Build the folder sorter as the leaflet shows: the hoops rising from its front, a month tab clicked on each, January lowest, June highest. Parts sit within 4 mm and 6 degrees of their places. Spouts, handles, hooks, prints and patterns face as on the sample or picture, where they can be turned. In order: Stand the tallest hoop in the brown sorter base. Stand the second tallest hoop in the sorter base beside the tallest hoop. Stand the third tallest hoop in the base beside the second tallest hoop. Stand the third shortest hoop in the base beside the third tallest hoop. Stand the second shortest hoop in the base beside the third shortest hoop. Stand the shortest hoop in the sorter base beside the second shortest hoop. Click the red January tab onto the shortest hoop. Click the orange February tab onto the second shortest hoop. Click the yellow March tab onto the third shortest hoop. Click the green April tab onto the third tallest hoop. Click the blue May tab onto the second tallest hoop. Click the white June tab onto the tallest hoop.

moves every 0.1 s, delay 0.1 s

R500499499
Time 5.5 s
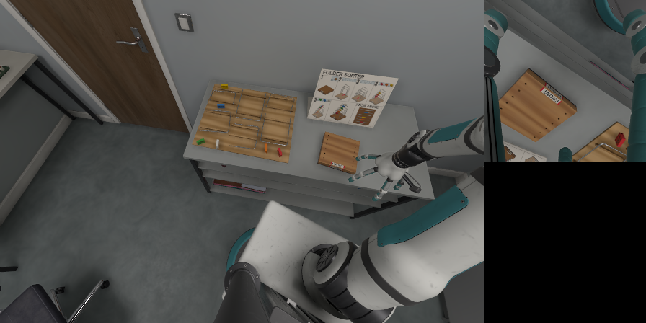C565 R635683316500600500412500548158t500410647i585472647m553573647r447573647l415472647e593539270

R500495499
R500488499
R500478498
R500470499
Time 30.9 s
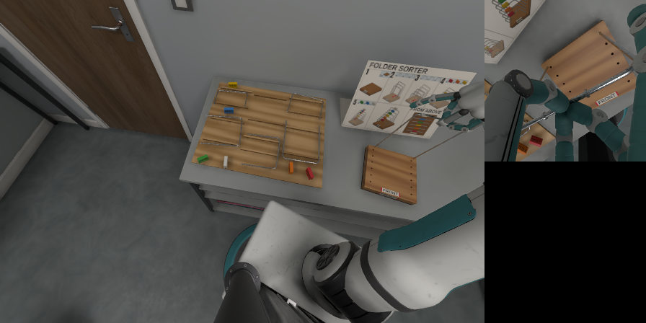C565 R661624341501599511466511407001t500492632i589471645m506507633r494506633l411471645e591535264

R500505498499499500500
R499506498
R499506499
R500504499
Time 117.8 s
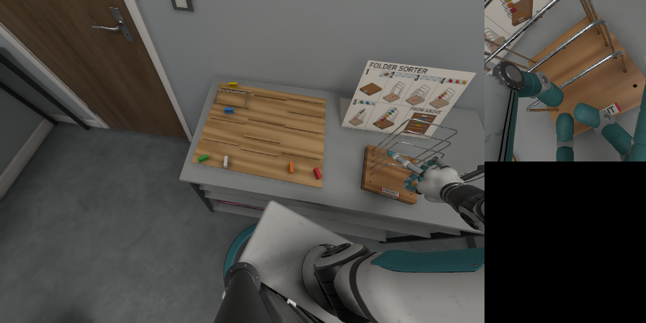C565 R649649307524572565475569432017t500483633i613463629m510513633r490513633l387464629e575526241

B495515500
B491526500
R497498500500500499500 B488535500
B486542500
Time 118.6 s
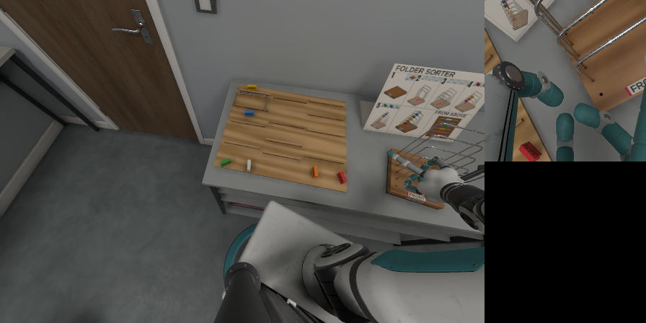C565 R649649307524572565476569432017t500483633i613463629m510513633r490513633l387464629e572526241

B485545500
B487539500
B489531500
B492522501
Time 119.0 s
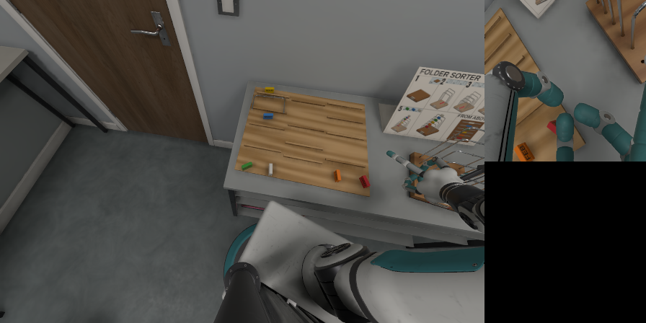C565 R650649307524572565476569432017t500483633i613463629m510513633r490513633l387464629e574525241

B496512501
R502500499
hold
hold
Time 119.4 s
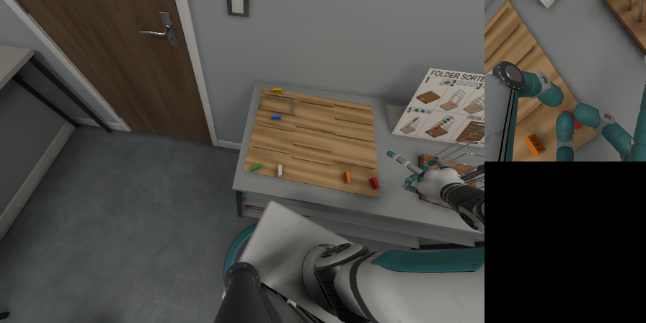C565 R650649307524572565476569432017t500483633i613463629m510513633r490513633l387464629e576525240

hold
hold
hold
hold
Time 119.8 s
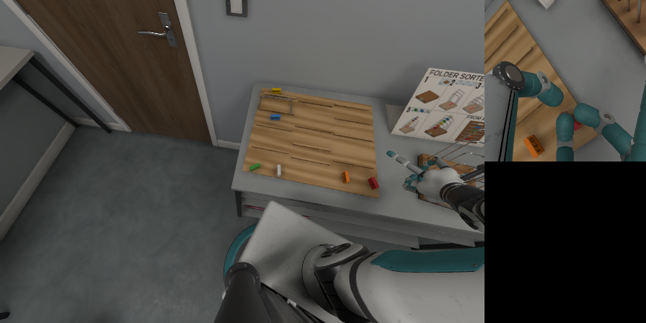C565 R649649307524572565476569432017t500483633i613463629m510513633r490513633l387464629e575526241

hold
R496500504499496499500
R490501510499491498500
R482503520498484497500
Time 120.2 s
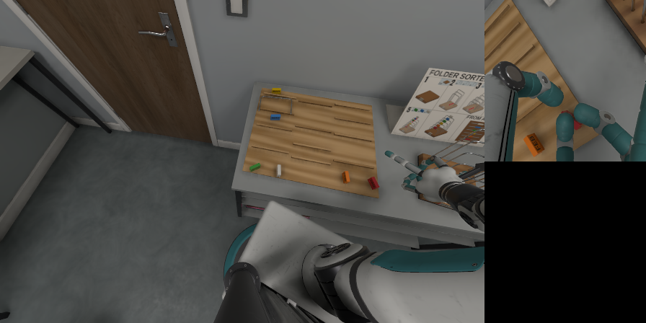C565 R647649309521572566481569430017t500483633i613463629m510513633r490513633l387464629e575526241

R475505529496476495500
R467506538495468493500
R462507544495463492500
R460507546496461491500
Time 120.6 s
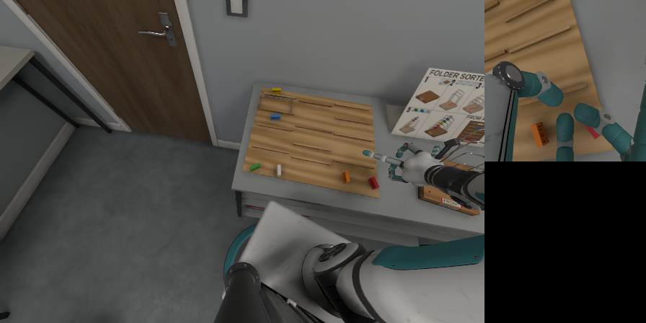C565 R633652325498576565521563426017t500483633i613463629m510513633r490513633l387464629e579527247

R460507546497460491500
R459506546498459490500
R459506547498459490500
R459507547499459489500
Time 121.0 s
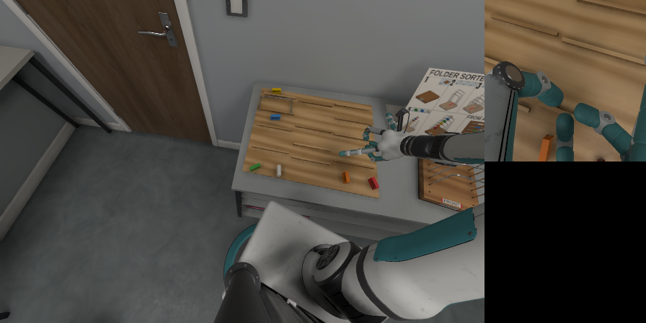C565 R617655342477581554564555446017t500483633i613463629m510513633r490513633l387464629e583530256

R459507547500459489500
R459506547501460488500
R458506546501461488500
R458506546502462487500
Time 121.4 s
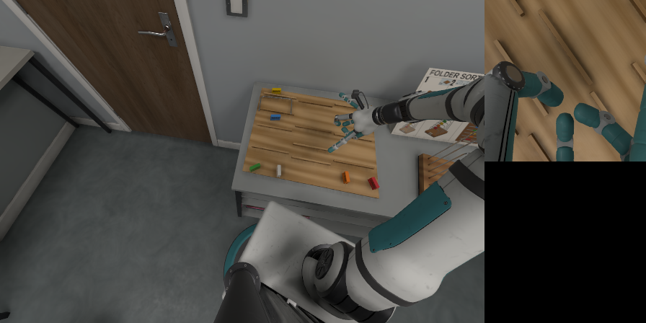C565 R596659365464588531593537503017t500483633i613463629m510513633r490513633l387464629e582539277

R458506546502462487500
R458506546503463487500
R458507546503464486500
R458506545504465485500
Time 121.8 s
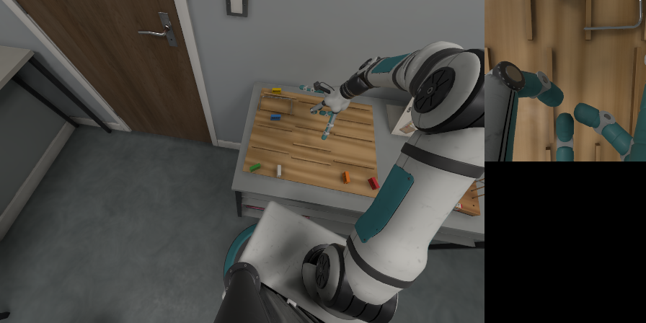C565 R577663385470594514582518555017t500483633i613463629m510513633r490513633l387464629e575549293

R457506545504466485500
R457506545504467485500
R458507545505469484500
R461509542506472485500
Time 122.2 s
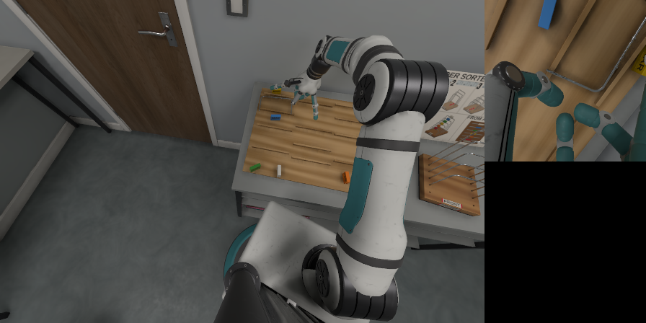C565 R559667405488599508546498589017t500483633i613463629m510513633r490513633l387464629e563563307

R465510537506476486500
R473512527505483489500
R482513518504489493500
R492511509502494497500
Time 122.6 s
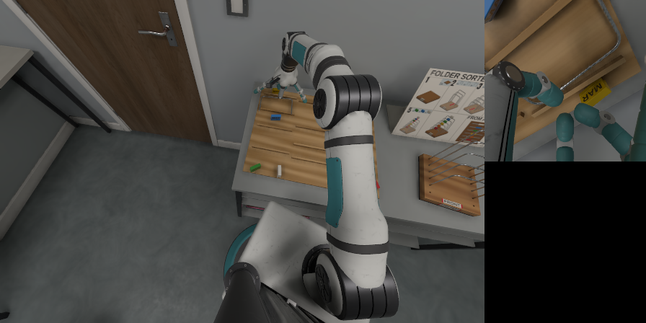C565 R547672418501599513518487598017t500483633i613463629m510513633r490513633l387464629e554576314

R498508503501498499500
hold
R500500499
hold
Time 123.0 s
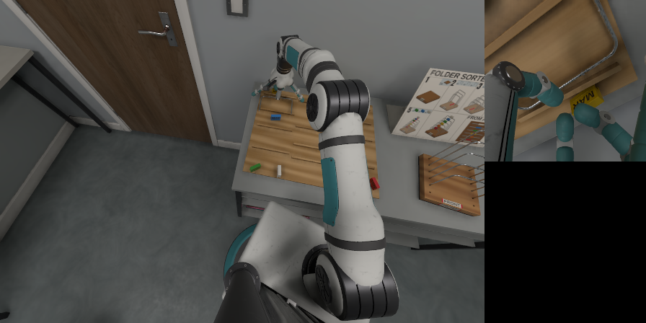C565 R547675420502599513516486598017t500483633i613463629m510513633r490513633l387464629e553579315

hold
hold
hold
R501497498
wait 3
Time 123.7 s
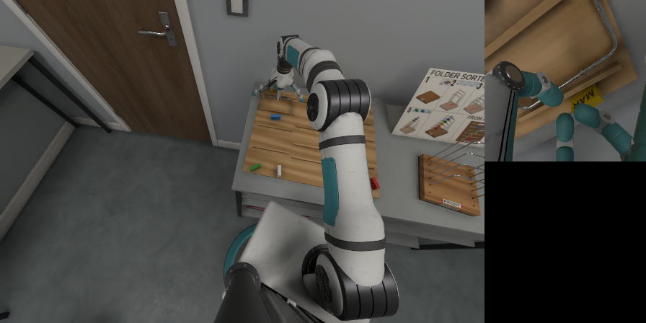C565 R547675420502599514516486598017t500483633i613463629m510513633r490513633l387464629e554578315

R501501498
R501504498
R501508499
R501512499
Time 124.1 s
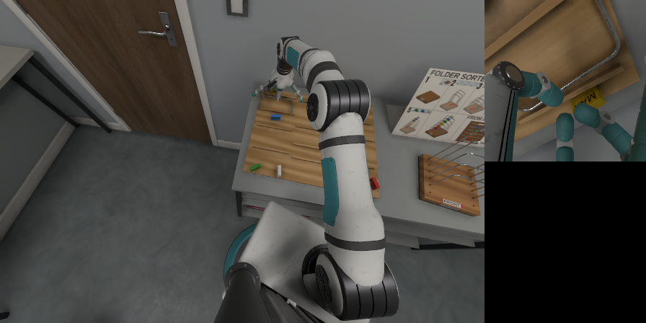C565 R547677419502599513516486598017t500483633i613463629m510513633r490513633l387464629e554579315

R501513499
R500511499
R500506499
R500503498
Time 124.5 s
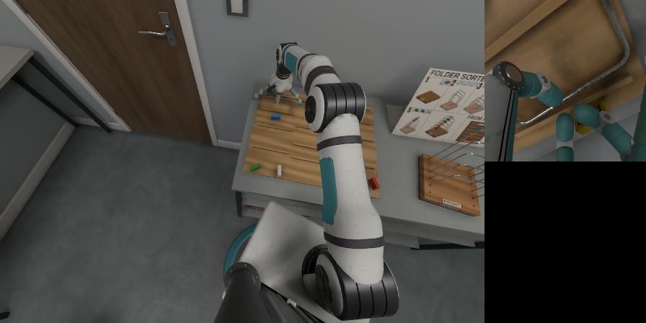C565 R547682420502599513516486598017t500483633i613463629m510513633r490513633l387464629e554582316

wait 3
Ri502500498l501500501
Ri495502504l505501504
hold
Ri495501504l505502504
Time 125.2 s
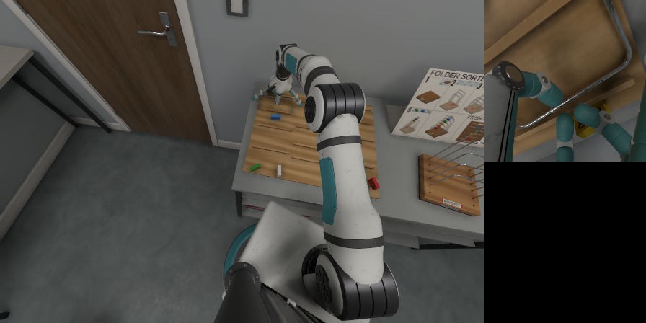C565 R547682419502599514516486598017t500483633i609465632m510513633r490513633l390464631e554582316

Ri499500501l505502504
Rl505502504
Ri502499499l505502504
Ri499500500l505502504
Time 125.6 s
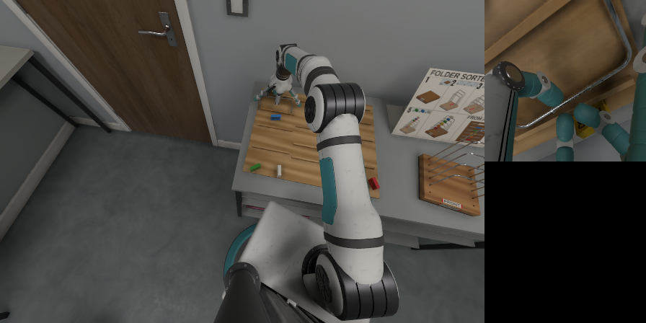C565 R547682419502599514516486598017t500483633i604466637m510513633r490513633l395466635e554582316

Ri498501501l505502504
Ri495502503l505502503
Ri495502504l505501503
Ri495502503l505501503
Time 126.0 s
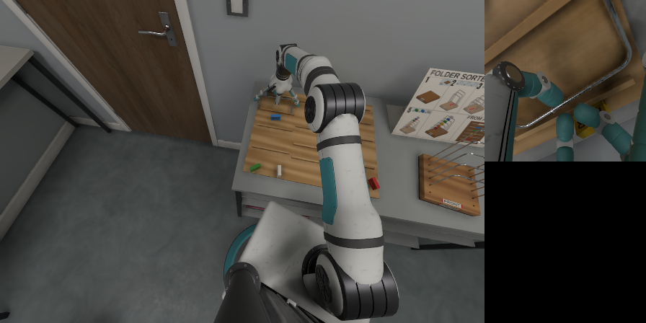C565 R547682419502599514516486598017t500483633i602467638m510513633r490513633l401468640e554582316

Ri491503505l511503505
Ri493502503
Ri493502503
Ri493502503l507502502
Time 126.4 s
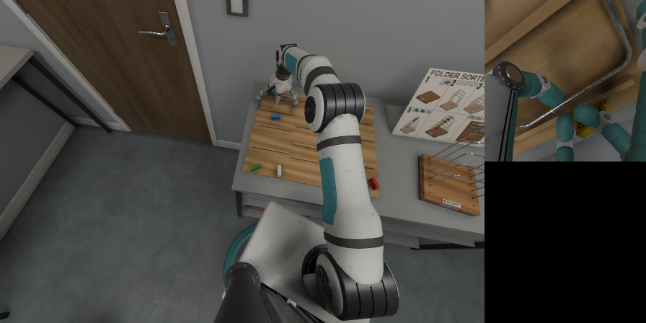C565 R547682419502599514516486598017t500483633i593470643m510513633r490513633l411471644e554582316

Ri493502503l507502502
Ri493502502l507502501
Ri495502501l506502501
Ri497501501l505502501
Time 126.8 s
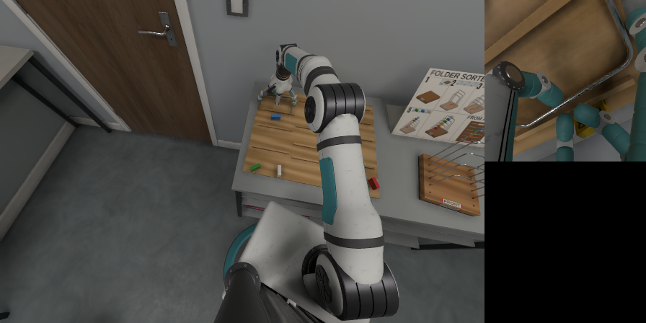C565 R547682419502599514516486598017t500483633i585472646m510513633r490513633l418473646e554582316

Ri494502501l508503501
Ri492502502l509503501
Rl510503502
Ri495501501l512503501
